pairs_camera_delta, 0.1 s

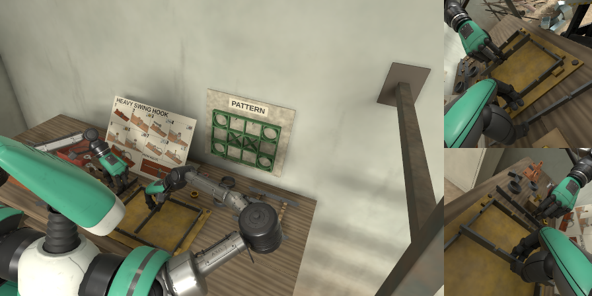R -238 217 1051, -7 82 57, -91 -29 30, 0, tips 15 41 124, 24 55 126, 6 55 125, -10 41 58, -20 38 54. L -411 152 1129, -7 82 57, -87 -33 37, 28, tips 15 -26 124, 23 -69 125, 7 -69 125, -10 -40 66, -22 -39 60. Base. Camera 851, 6 -82 -57

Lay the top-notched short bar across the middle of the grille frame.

R: position x=+0 y=+0 z=+0 rotation rx=-0.4 ry=-1.0 rz=+0.4 grip=+1 thumb thumb_x=+3 thumb_y=+26 thumb_z=-12 index index_x=-3 index_y=-13 index_z=-5 middle middle_x=+0 middle_y=-12 middle_z=-7 ring ring_x=+0 ring_y=+0 ring_z=-1 little little_x=+1 little_y=+0 little_z=+0 | L: position x=-1 y=+1 z=+1 grip=-5 thumb thumb_x=+0 thumb_y=-4 thumb_z=+0 index index_x=+0 index_y=+4 index_z=+0 middle middle_x=+0 middle_y=+5 middle_z=+0 ring ring_x=+0 ring_y=+0 ring_z=-1 little little_x=+0 little_y=+0 little_z=+0 | base forward=+0 left=+0 turn_left=+0.0
